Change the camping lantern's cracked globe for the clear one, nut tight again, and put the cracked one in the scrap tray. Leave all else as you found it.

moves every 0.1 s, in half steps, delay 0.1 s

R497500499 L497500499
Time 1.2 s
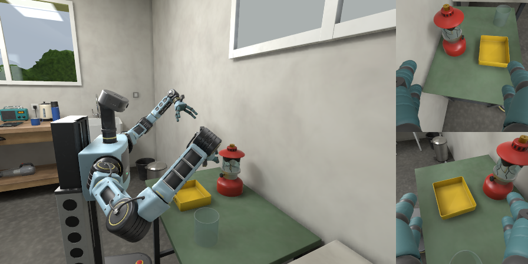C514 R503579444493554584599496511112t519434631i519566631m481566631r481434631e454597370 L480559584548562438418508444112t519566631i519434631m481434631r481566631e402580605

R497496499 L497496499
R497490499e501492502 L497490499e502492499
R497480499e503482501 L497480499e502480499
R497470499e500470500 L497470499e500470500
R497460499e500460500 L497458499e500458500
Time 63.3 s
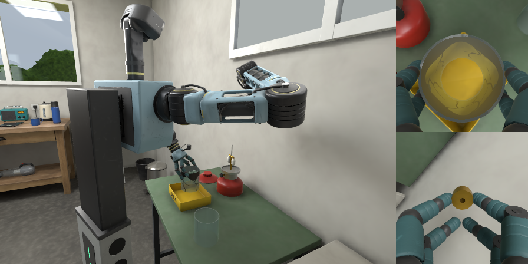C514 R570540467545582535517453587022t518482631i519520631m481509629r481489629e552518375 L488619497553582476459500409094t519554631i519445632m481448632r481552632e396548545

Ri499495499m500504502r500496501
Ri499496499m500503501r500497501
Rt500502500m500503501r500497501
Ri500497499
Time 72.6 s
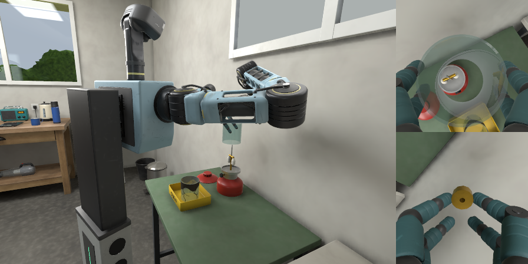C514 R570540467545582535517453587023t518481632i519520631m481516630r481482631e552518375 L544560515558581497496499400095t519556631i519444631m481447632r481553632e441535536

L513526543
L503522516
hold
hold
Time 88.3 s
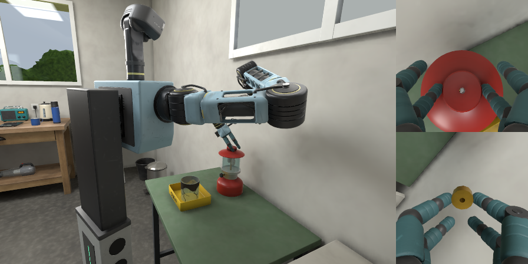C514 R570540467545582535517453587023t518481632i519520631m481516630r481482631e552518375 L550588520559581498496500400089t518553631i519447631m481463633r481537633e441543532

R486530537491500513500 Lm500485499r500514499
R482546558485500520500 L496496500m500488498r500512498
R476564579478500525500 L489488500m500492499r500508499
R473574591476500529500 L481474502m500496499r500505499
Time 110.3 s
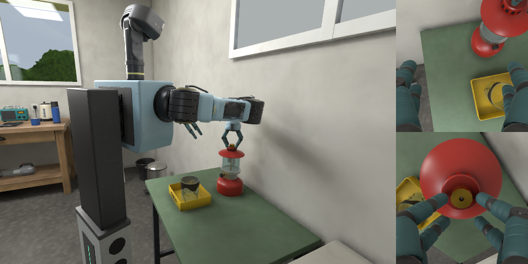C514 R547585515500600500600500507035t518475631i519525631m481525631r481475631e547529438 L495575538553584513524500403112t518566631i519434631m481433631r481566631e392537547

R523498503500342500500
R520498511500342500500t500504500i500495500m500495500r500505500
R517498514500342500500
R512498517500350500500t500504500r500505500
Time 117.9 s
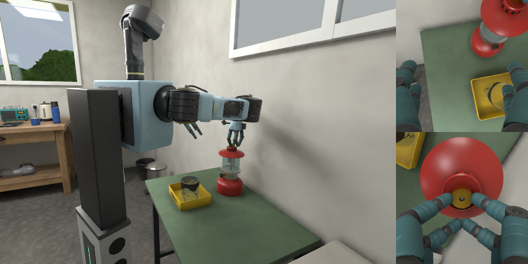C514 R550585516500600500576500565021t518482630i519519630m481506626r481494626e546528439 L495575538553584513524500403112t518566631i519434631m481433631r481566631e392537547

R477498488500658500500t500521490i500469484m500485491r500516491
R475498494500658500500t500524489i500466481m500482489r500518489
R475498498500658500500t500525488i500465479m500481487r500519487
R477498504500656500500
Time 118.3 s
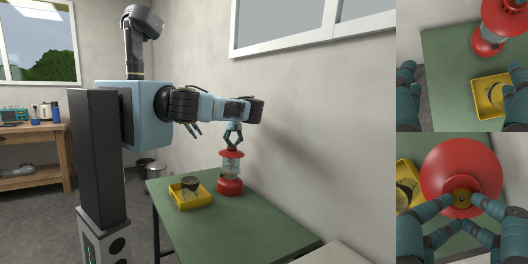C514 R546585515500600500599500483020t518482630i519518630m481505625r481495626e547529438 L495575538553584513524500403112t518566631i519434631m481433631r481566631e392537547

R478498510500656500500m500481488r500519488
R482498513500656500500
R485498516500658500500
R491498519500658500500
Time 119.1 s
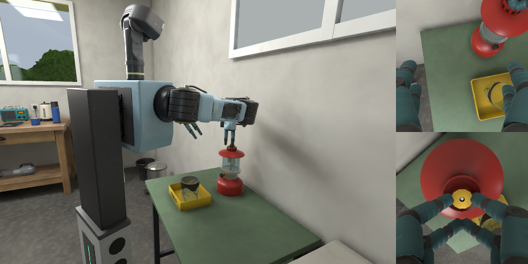C514 R543585522500600500455500411019t517483630i519518630m481505625r481495625e543531444 L495575538553584513524500403112t518566631i519434631m481433631r481566631e392537547

R514498516500648500500
R510502508500608500500t501521490i499468482m500484490r500516490
R506506504502562499500t502523489i499465479m500481488r500519488
Ri499465479
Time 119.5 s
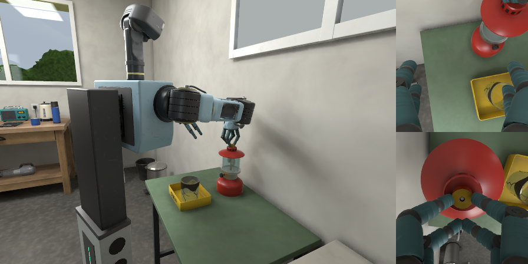C514 R545586524500600500415500448019t517483630i519518630m481505625r481495625e540531447 L495575538553584513524500403112t518566631i519434631m481433631r481566631e392537547

Ri499465479
R500506496500502500500i499465479
hold
hold
hold
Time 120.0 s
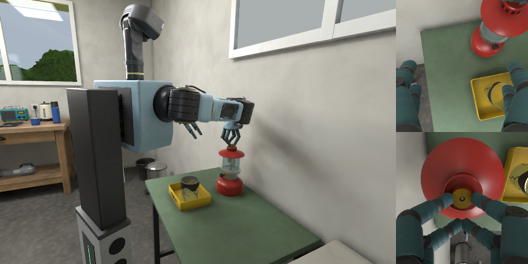C514 R545586524500600500412500452019t519483630i519518630m481505625r481495625e540531447 L495575538553584513524500403112t518566631i519434631m481433631r481566631e392537547

hold
R500504496500504500500
R503504497500522500500
R506504499500546500500
R509504500500564500500
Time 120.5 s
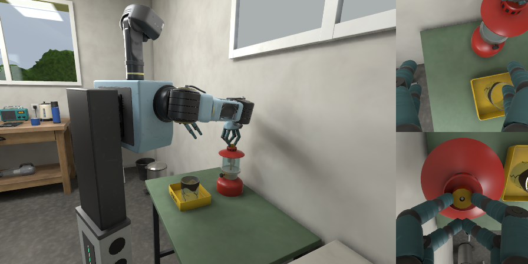C514 R545586524500600500408500461019t519483630i519518630m481505625r481495625e540531447 L495575538553584513524500403112t518566631i519434631m481433631r481566631e392537547

R511504500500572500500
R512504497501574502500
R512504497501574502500
R511504495502576499500
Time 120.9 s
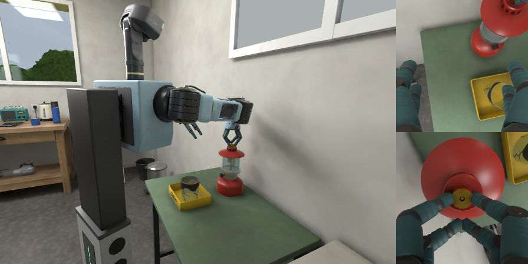C514 R547586524500600500400500506019t519483630i519518630m481505625r481495625e539531448 L495575538553584513524500403112t518566631i519434631m481433631r481566631e392537547

R510504493500572500500
R508504494500552500500
R504504494500530500500
hold
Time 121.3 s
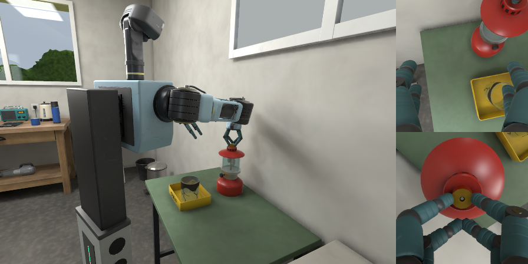C514 R549586524500600500405500533019t518483630i519518630m481505625r481495625e539531448 L495575538553584513524500403112t518566631i519434631m481433631r481566631e392537547

hold
hold
hold
R502504495500522500500
R504504494500540500500
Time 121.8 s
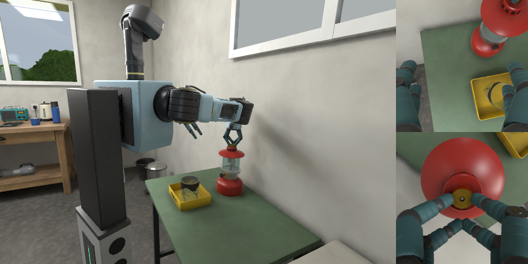C514 R549586524500600500408500538019t518483630i519518630m481505625r481495625e539531448 L495575538553584513524500403112t518566631i519434631m481433631r481566631e392537547

R504504494500540500500
Re496510502
hold
hold
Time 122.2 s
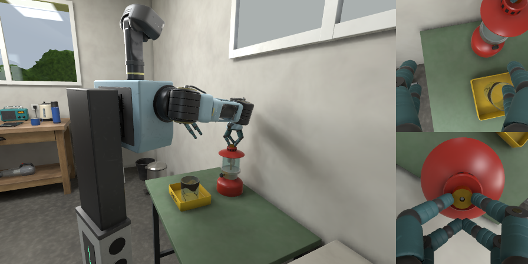C514 R549586524500600500414500550019t518483630i519518630m481505625r481495625e539532448 L495575538553584513524500403112t518566631i519434631m481433631r481566631e392537547

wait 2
Rt500512496i500480492m500490495r500510495
Rt500501500i500501500m500499500r500499500
Rt500498500i500502500m500502500r500498500
Rt501496500i500504500m500504500r500496500
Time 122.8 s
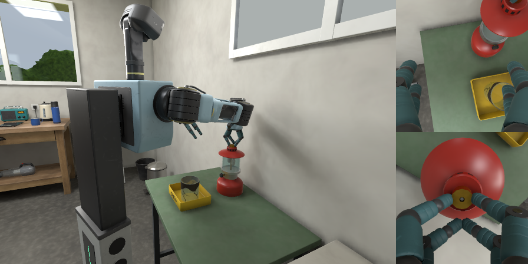C514 R549586524500600499414500551023t518481630i519520630m481506626r481493626e539532448 L495575538553584513524500403112t518566631i519434631m481433631r481566631e392537547

hold
Rt500498500
Ri500500501m500507502r500493502
Ri500500501m500510504r500490504
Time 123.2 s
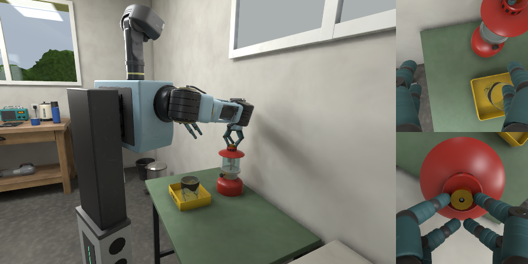C514 R549586524500600500414500551028t518478630i519522630m481510626r481489626e539533447 L495575538553584513524500403112t518566631i519434631m481433631r481566631e392537547

R500496496t500499501i500501501m500511504r500489504
R501494497i500501500m500509503r500492503
R501492497t501489501i500510500m500515502r500485502
Ri500510500m500513501
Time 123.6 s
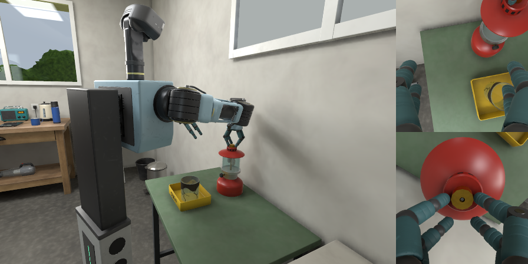C514 R550586524500600500414500551039t518472632i519527631m481526631r481474631e539532447 L495575538553584513524500403112t518566631i519434631m481433631r481566631e392537547

R498488496
R498480496m500505500r500495500
R500460491502500499500
R503436483503500497500
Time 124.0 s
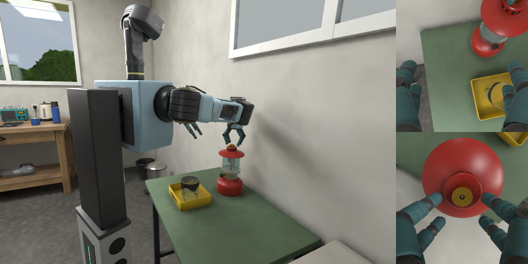C514 R550583524500600500414500551049t519467631i519532631m481532631r481468631e540531447 L495575538553584513524500403112t518566631i519434631m481433631r481566631e392537547

R511420462507500492500t500489500i500512500m500512500r500488500
R522416431513500485500t500477500i500524500m500524500r500476500
R530422405517500479500t500471500i500532500m500532500r500468500
R535426388520500476500
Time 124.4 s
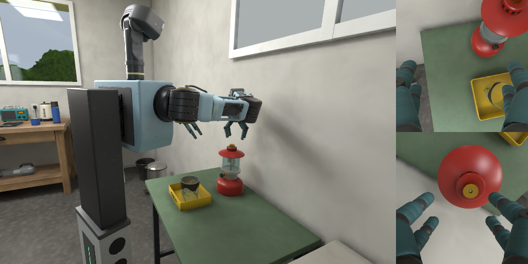C514 R553569513509599508414504551100t519441632i519557632m481557632r481443632e548528436 L495575538553584513524500403112t518566631i519434631m481433631r481566631e391537547

R537428382521500473500t500488499r500486499
R537430382519500474500
R538430384519500474500
R538430384519500474500
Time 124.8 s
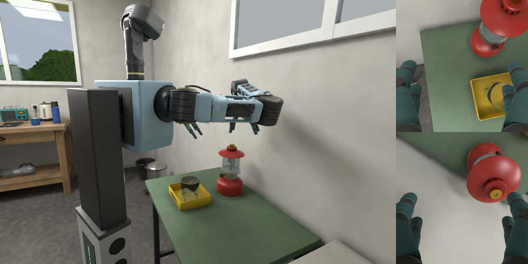C514 R560557495524595520415510552112t519434631i519566631m481566631r481434631e556525414 L495575538553584513524500403112t518566631i519434631m481433631r481566631e392537547

R538432384519500474500
R538432384519500474500
R536434390520500476500
R533438397518500477500
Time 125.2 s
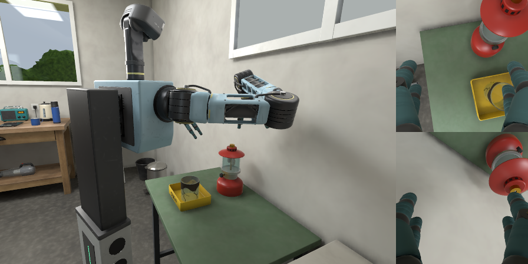C514 R567546477537588531417516553112t519434631i519566631m481566631r481434631e557523391 L495575538553584513524500403112t518566631i519434631m481433631r481566631e392537547

R527448413515500480500
R520462436510500484500
R511476462
R504488480
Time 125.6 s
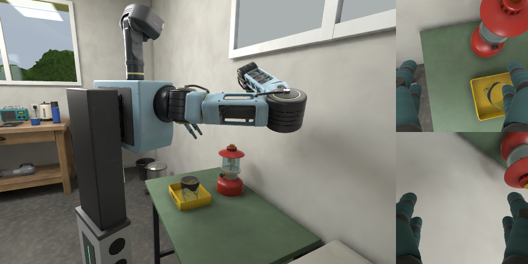C514 R570540468544582536419520555112t519434631i519566631m481566631r481434631e552521376 L495575538553584513524500403112t518566631i519434631m481433631r481566631e392537547

R501494493
hold
hold
hold
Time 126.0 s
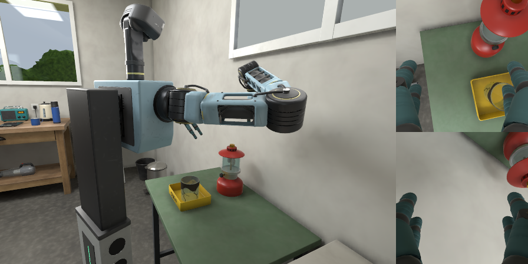C514 R571540467544582536419520554112t519434631i519566631m481566631r481434631e552521376 L495575538553584513524500403112t518566631i519434631m481433631r481566631e392537547

hold
hold
hold
hold
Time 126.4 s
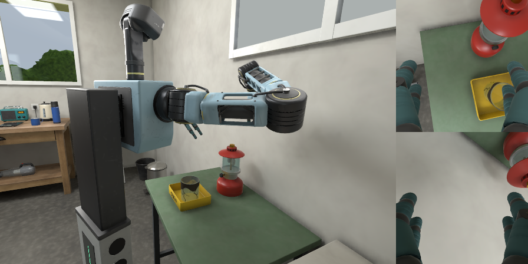C514 R571540467544582536419520555112t519434631i519566631m481566631r481434631e552521376 L495575538553584513524500403112t518566631i519434631m481433631r481566631e392537547

hold
hold
hold
hold
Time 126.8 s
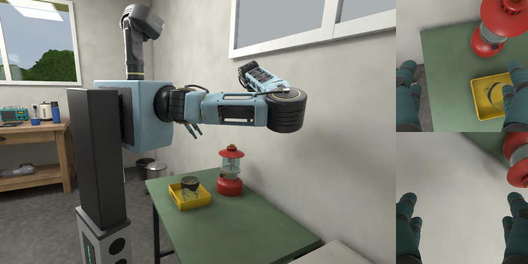C514 R571540467544582536419520555112t519434631i519566631m481566631r481434631e552521376 L495575538553584513524500403112t518566631i519434631m481433631r481566631e392537547

done
